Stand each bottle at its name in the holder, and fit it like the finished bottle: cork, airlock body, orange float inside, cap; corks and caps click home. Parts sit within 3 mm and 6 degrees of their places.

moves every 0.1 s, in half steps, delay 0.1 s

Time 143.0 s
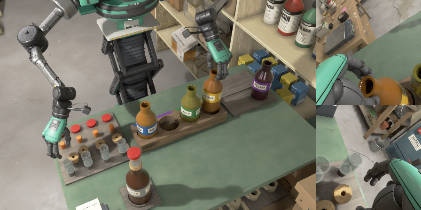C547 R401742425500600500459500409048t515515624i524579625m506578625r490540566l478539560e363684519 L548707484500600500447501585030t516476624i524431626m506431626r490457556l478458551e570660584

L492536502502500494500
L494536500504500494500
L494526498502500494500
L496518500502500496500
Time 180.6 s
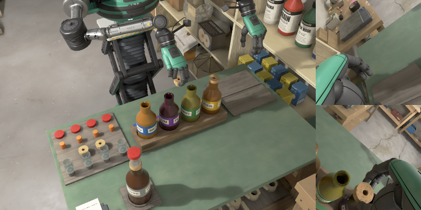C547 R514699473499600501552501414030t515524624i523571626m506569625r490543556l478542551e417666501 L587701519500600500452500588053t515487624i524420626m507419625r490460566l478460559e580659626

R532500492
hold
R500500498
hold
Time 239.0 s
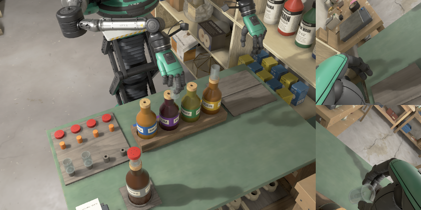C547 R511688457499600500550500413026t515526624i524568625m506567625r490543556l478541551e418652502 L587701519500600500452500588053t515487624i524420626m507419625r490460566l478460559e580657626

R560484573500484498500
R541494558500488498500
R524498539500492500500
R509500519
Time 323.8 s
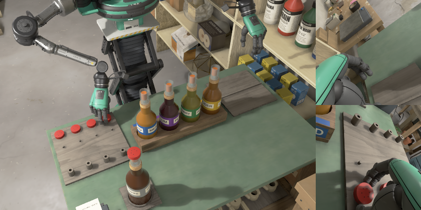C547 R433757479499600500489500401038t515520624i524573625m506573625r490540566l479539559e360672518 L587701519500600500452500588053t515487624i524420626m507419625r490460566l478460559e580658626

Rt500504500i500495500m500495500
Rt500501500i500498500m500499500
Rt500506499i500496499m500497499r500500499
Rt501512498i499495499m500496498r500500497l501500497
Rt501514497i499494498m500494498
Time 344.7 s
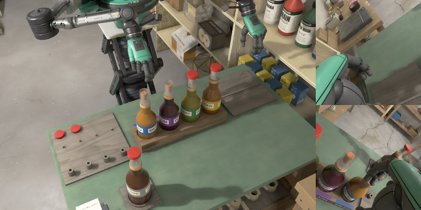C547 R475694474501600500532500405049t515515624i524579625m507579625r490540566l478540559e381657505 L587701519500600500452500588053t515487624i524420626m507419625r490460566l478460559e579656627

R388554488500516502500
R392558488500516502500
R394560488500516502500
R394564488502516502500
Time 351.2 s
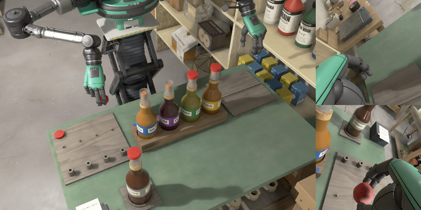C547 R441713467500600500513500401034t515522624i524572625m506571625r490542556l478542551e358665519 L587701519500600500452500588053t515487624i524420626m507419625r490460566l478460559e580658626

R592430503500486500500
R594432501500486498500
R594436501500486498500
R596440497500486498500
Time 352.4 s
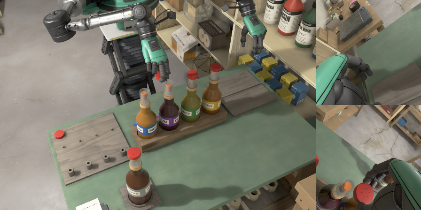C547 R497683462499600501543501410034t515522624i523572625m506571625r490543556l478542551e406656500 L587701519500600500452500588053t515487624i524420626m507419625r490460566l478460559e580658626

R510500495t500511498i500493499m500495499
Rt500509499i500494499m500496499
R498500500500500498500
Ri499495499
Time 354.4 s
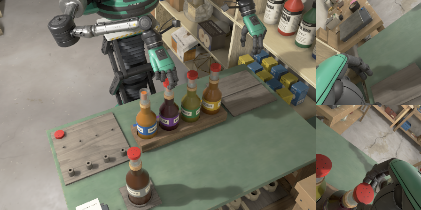C547 R501693463504600501545499411034t515522625i524572625m506571625r490543556l478542551e405662500 L587701520500600500452500588053t515487624i524420626m507419625r490460566l478460559e580658626

Rt502514497m500494499
hold
Rt501513497
Rt501509498i500495499m500496499
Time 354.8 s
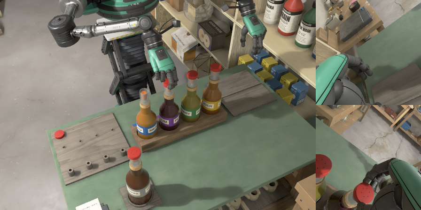C547 R501693463504600501545499411033t515522624i524572626m506570625r490543556l478542551e405662500 L587701519500600500452500588053t515487624i524420626m507419625r490460566l478460559e580658626

Rt500503500i500498500m500499500
Rt500499500i500501500m500501500
Rt500499500i500502500m500502500
Rt500499500i500502500m500502500
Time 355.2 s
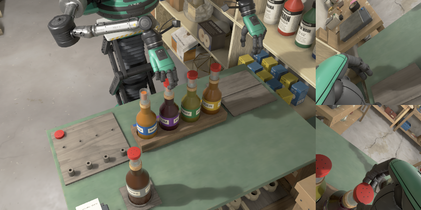C547 R501693463504600501545499411035t515521625i524572626m506571625r490543556l478542551e405662500 L587701519500600500452500588053t515487624i524420626m507419625r490460566l478460559e580658626

Rt500498500i500503500m500503500
Rt500494500i500506500m500506500r500499502l500499501
Ri500505500r500499504l501498503
Rt500496500m500504500r500498507l501498505
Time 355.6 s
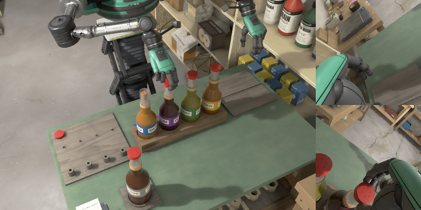C547 R501694463504600501545499411044t515517624i524577626m506576625r490542557l478541552e405662500 L587701519500600500452500588053t515487624i524420626m507419625r490460566l478460559e580658626

Rl500499503
Rr500500503l500500502
Rr500500502l500500502
Rr500500502
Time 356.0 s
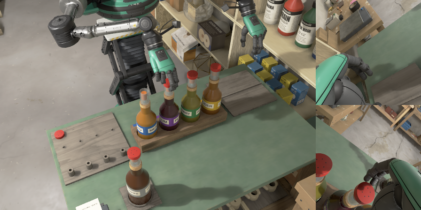C547 R501694463504600501545499411049t515514624i524579626m506579625r490541564l478539557e405662500 L587701519500600500452500588053t515487624i524420626m507419625r490460566l478460559e580658626

Rr500500502
Rr500500502l501500502
hold
R498494500
R496486500l500500501
R484472501500502500500
R466462504500506502500
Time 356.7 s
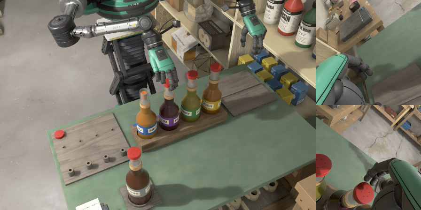C547 R501692463504600501545499411049t515514624i524579626m506579625r490541566l479539559e404661500 L587701519500600500452500588053t515487624i524420626m507419625r490460566l478460559e580658626

R438464505500512502500e450480503
R412474505500514502500
R392490502500516500500
R384506500502516502500
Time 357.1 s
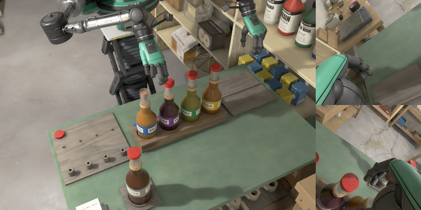C547 R487686464503600500538499407049t515514624i524579626m506579625r490541566l478539559e391659502 L587701519499600500452500588053t515487624i524420626m507419625r490460566l478460559e580658626

R384520498502516502500
R386528496502516502500
R388538496500514502500
R390542496500514502500e407506547
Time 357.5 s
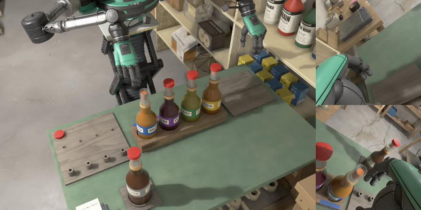C547 R464690464503600501527500404049t515514624i524579626m506579625r490541566l478539559e372662509 L587701519499600500452500588053t515487624i524420626m507419625r490460566l478460559e580658626

R392550494500512502500e413504553
R394554492502512502500
R396554493502512502500
R398562493502514502500
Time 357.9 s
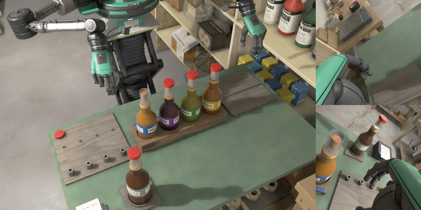C547 R443700463502600500519500402049t515514624i524579626m506579625r490541566l478539559e356663520 L587700519500600500452500588053t515487624i524420626m507419625r490460566l478460559e580658626

R400564491500514502500
R402566491500512502500
R404568491500512502500
R406570491500512502500
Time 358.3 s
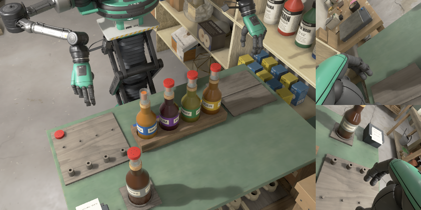C547 R423713461501600501510500400049t515514624i524579626m506579625r490541566l478539559e346662532 L587701519500600500452500588053t515487624i524420626m507419625r490460566l478460559e580658626

R408572491500512502500
R408574489500514500500
R410576489500514500500
R414578489500514502500
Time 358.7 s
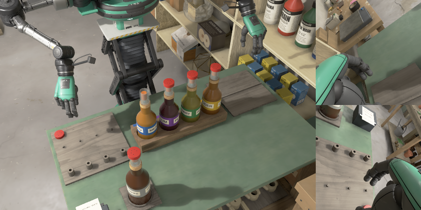C547 R405728460501600501501501400049t515514624i524579626m506579625r490541566l478539559e341660540 L587701519500600500452500588053t515487624i524420626m507419625r490460566l478460559e580658626

R418578490500514502500
R426574490498512502500
R442560491498510502500
R462542494500508502500
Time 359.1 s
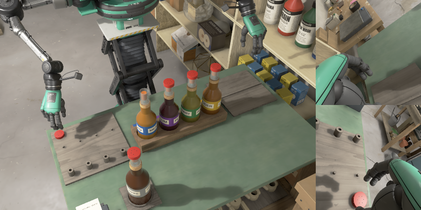C547 R391741458500600501493501400049t515514624i524579626m506579625r490541566l478539559e340660542 L587701519500600500452500588053t515487624i524420626m507419625r490460566l478460559e580658626

R480522497
R492508498
hold
hold
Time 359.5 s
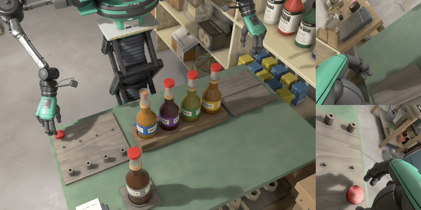C547 R385747457499600501489501401049t515514624i524579626m506579625r490541566l478539559e340661541 L587701519500600500452500588053t515487624i524420626m507419625r490460566l478460559e580658626

hold
R502510500
R502522498
R502536496
R502542496t500502500i500498500m500498500
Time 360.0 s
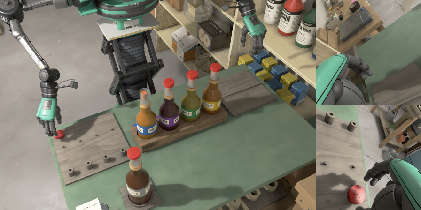C547 R386750457500600501489500401049t515514624i524579626m506579625r490541566l478539559e341662540 L587701519500600500452500588053t515487624i524420626m507419625r490460566l478460559e580658626

R500536498t500505500
R500524500t500502500
R500512500t500504500i500497500m500498500
Rt500499500i500499500m501500500
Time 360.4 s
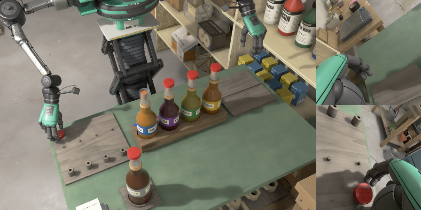C547 R386757456499600501489501401044t515517625i524577626m506577625r490541566l478539559e343664537 L587701519500600500452500588053t515487624i524420626m507419625r490460566l478460559e580658626

Rm500501500
Rt500502500i500497500m500497500
Rt500505500i500494500m500495500
hold
Rt500505500i500494500m500495500
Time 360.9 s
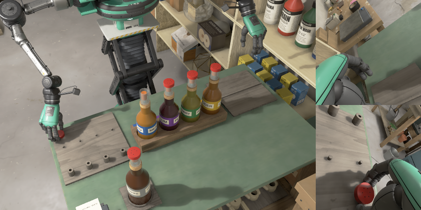C547 R386757456499600501489501401039t515519625i524573626m506574625r490541566l478539559e343664537 L587701519500600500452500588053t515487624i524420626m507419625r490460566l478460559e580658626

Rt500500499i500499500m500495500
Rt500504499i499497499m500499499
Rt501510498i499496499m500498499r500500499l501500499
Rt501515497i499493498m500496498r500500497l501500497
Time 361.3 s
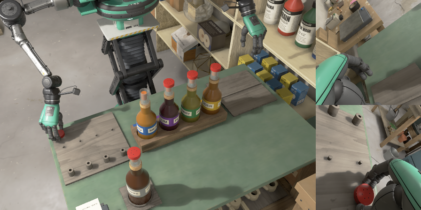C547 R386757456499600501489500401036t515519624i524571626m507571626r490541566l478539559e343664537 L587701519500600500452500588053t515487624i524420626m507419625r490460566l478460559e580658626

hold
Rm500494498r500500497
Rt501513498i499493499r500500497l501500498
Rl501501498
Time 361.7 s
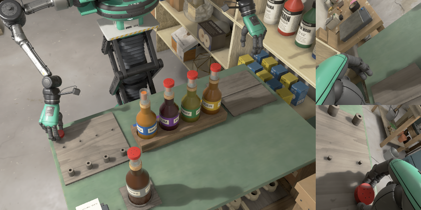C547 R386757456499600501489500401034t515522624i524570625m507571625r490540562l479539556e343664537 L587701519500600500452500588053t515487624i524420626m507419625r490460566l478460559e580658626

Rr500500497l500501498
Rl500500498
R502494500r500501497l500500498
R506486500
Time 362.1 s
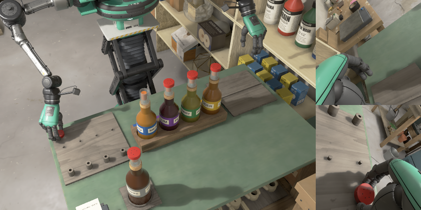C547 R386757456499600501489500401034t515522624i524570626m507571625r490540559l479540554e343664537 L587701519500600500452500588053t515487624i524420626m507419625r490460566l478460559e580658626

R518468499500498500500
R536448498500494500500r500501498l500501498
R554430497500492500500
R570420496500490500500
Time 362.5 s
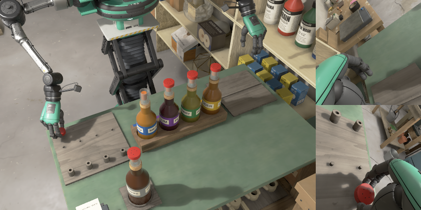C547 R391750456499600500492500400034t515522624i524570626m507571625r490542557l478541552e342663538 L587701519500600500452500588053t515487624i524420626m507419625r490460566l478460559e580658626

R580418496500490500500r499501499l500501500
R586418495500488500500
R588422495500490500500
R588422495500490498500
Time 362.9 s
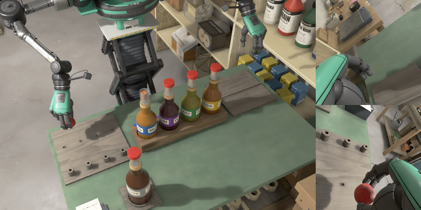C547 R404735455499600500498500400034t515522624i524570626m507571625r490542556l478542551e344663535 L587701519500600500452500588053t515487624i524420626m507419625r490460566l478460559e580658626

R588424495500490498500e530502458
R590424495500490500500
R592426495500490500500
R592428495500490500500
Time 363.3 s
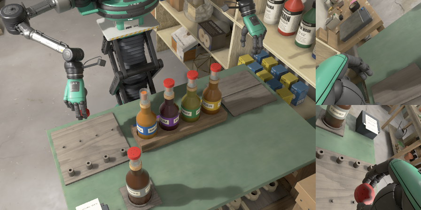C547 R424718454500600500506500400034t515522624i524570626m507571625r489543556l478542551e352665524 L587701519500600500452500588053t515487624i524420626m507419625r490460566l478460559e580658626

R592430495500490500500
R594430495500490500500
R596432495500488500500
R596432495500488500500e575482452
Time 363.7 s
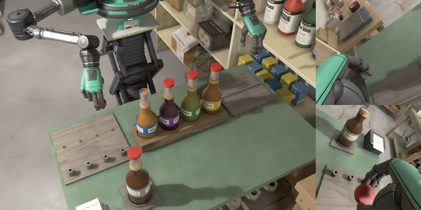C547 R443704453500600500513500401034t515522624i524570626m507571625r489543556l478542551e365664513 L587701519500600500452500588053t515487624i524420626m507419625r490460566l478460559e580658626

R596434495500488498500e578478456
R598436495500488500500e582476460
R596442495500488500500
R592446497498486500500
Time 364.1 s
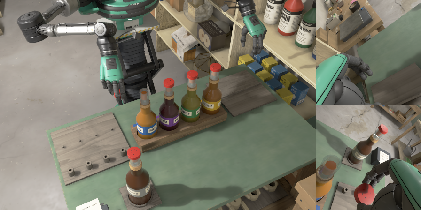C547 R462691451499600501521501402034t515522624i524570626m507571625r489543556l478542551e381660505 L587701519500600500452500588053t515487624i524420626m507419625r490460566l478460559e580658626

R576458498498488498500
R552472499498490498500
R528484497
R510494499500498500500
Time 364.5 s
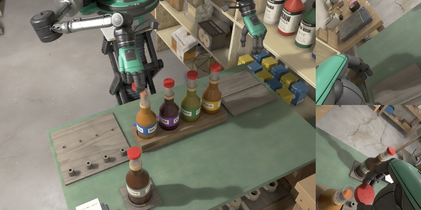C547 R476684451500600500529500404034t515522624i524570626m507571625r489543556l478542551e391657502 L587701519500600500452500588053t515487624i524420626m507419625r490460566l478460559e580658626

hold
hold
hold
hold
hold
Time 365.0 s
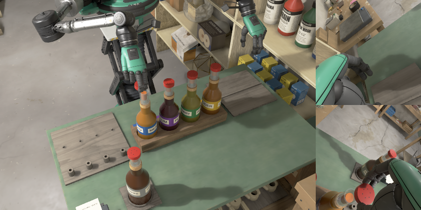C547 R477683450500600500529500404034t515522624i524570626m507571625r489543556l478542551e392657502 L587701519500600500452500588053t515487624i524420626m507419625r490460566l478460559e580658626

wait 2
R500504502
R502508504500500498500
R506514506
R510518509502500496500
R510522509
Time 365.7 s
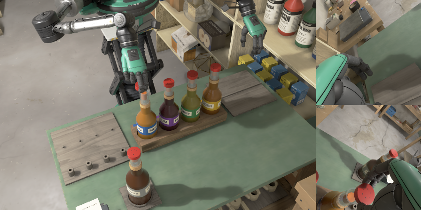C547 R478686451501600500529500404034t515522624i524570626m507571625r489543556l478542551e391659502 L587701519500600500452500588053t515487624i524420626m507419625r490460566l478460559e580658626

R508526506
R504526504500500498500
R502524502
R500518500
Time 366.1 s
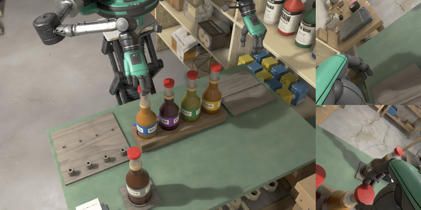C547 R479691452502600501529500404034t515522624i524570626m507571625r489543556l478542551e391661502 L587701519500600500452500588053t515487624i524420626m507419625r490460566l478460559e580658626

R500516502
R500510502
R500506500
hold
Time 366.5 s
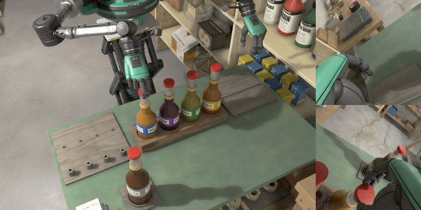C547 R479693452503600501529500404034t515522624i524570626m507571625r489543556l478542551e391662502 L587701519500600500452500588053t515487624i524420626m507419625r490460566l478460559e580658626

hold
Rt501507499i500496499m500497500
Rt499500500i500500501m500499500
Rt500499500i500501500m500501500
Rt500499500i500502500m500502500
Rt500498500i500502499m500503500
Rt500497500i500503500m500503500
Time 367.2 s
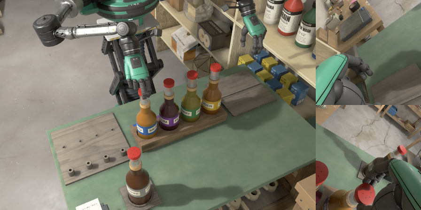C547 R479694452503600501529500404038t515520624i524572626m507573625r489543556l478542551e391662502 L587701519500600500452500588053t515487624i524420626m507419625r490460566l478460559e580658626

Rt500494500i500507500m500506500r500500503l501498502
Rt500496500m500504500r500499504l500499503
Ri500504500r500498507l501498505
Rl500500504
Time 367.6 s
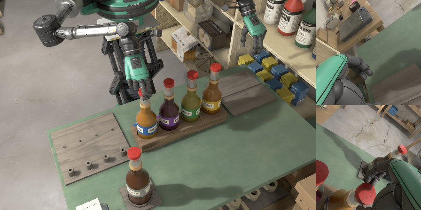C547 R479694452503600501529500404048t515515624i524579626m507578625r490542559l478541553e391662502 L587701519500600500452500588053t515487624i524420626m507419625r490460566l478460559e580658626

Rr500500504l500500502
Rr500500502l500500502
Rr500500502
hold
Rr500500502l501500501
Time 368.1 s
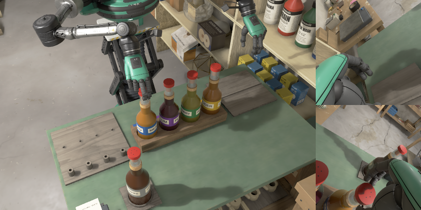C547 R479694452503600501529500404049t515515624i524579626m507578625r490541565l478540558e391662502 L587701519500600500452500588053t515487624i524420626m507419625r490460566l478460559e580658626

Rl501500501
R500492500
R502482502l500499501e502486500
R510470507
R523464513
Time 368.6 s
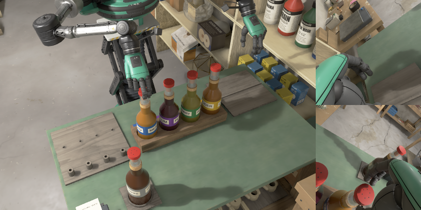C547 R480691452503600501529500404049t515515624i524579626m507578625r490541566l478539559e391661502 L587701519500600500452500588053t515487624i524420626m507419625r490460566l478460559e580658626

R547472523500498500500
R568482532500494500500t500503500i500497500m500498500l501500500
R582494540500488502500t500509500i500491500m500492500
R590498545500482502500t500512500i500487500m500488500e566492497
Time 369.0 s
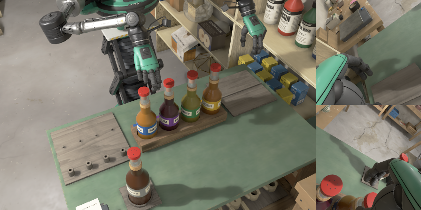C547 R492687458502600501533501406043t515517625i524576626m507576625r490541566l479539559e401658501 L587701519500600500452500588053t515487624i524420626m507419625r490460566l478460559e580658626

R594498547498478502500t500512500i500487500m500488500e566490501
R594498547498474500500t500511500i500493499m500489500
R594498547498474500500t500504500i500494499m500495500
R594502547500472500500t500504500m500497500
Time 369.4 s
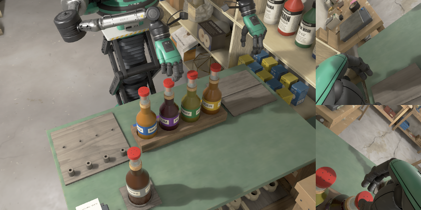C547 R511686467501600501548500412017t515531625i524563625m507562625r490541566l479539559e415657501 L587701519500600500452500588053t515487624i524420626m507419625r490460566l478460559e580658626

R596500547500472500500t501504498i499497499m499498499
R596500547500474500500t502516495i498492498m499492497r500500497l500500498e575492520
R592500547498476500500t500504499i499499500m500498499r500499500l501500500
R584500542498478500500t501511497i499496499m500495498r500500498l500500499
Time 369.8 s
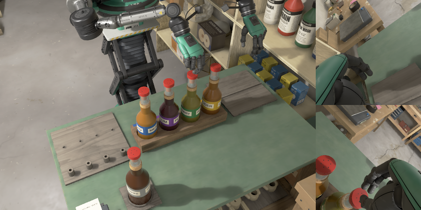C547 R530687476500600501563501422001t516541622i523557624m506557623r490540565l479539558e431656505 L587701519500600500452500588053t515487624i524420626m507419625r490460566l478460559e580658626

R572500536498484500500t499492503i501504502m500504502r500500501l500500501
R559502529i501503501l500500501
R549504525
R541504522500498498500
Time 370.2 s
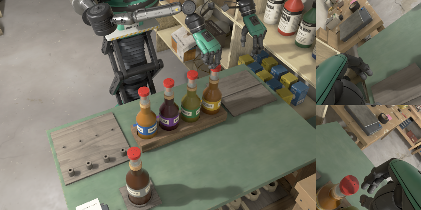C547 R543687482499600500568501427011t515534624i523561625m506560625r490540566l479539559e443656510 L587701519500600500452500588053t515487624i524420626m507419625r490460566l478460559e580658626

R531504516e525492517
R519504511e515486511
R508504504e506486504
R500510502e498496500
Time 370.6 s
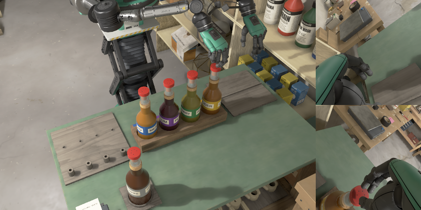C547 R547689485500600500569501428013t515533625i524561625m506561625r490540566l479539559e446654513 L587701519500600500452500588053t515487624i524420626m507419625r490460566l478460559e580658626

R498512498e496494498
R500518500e496496498
R500524500e498498498
R500526500e498502498
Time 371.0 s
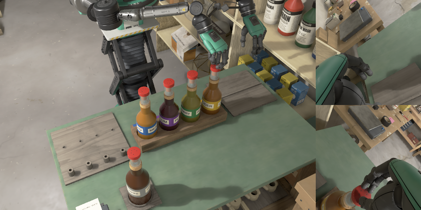C547 R547690485501600500569500428013t515533624i524561625m506561625r490540566l479539559e446653512 L587701520500600500452500588053t515487624i524420626m507419625r490460566l478460559e580658626

R500532498
R500536498
hold
Rm501500501
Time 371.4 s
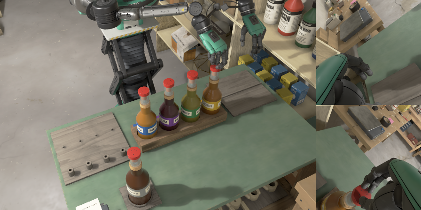C547 R547690485501600500569499428013t515533624i524561625m506561625r490540566l479539559e446652512 L587700520500600500452500588053t515487624i524420626m507419625r490460566l478460559e580658626

R500530498i500499501
R500526498
R502518498
R500508500t500499500m500501500
R498498498
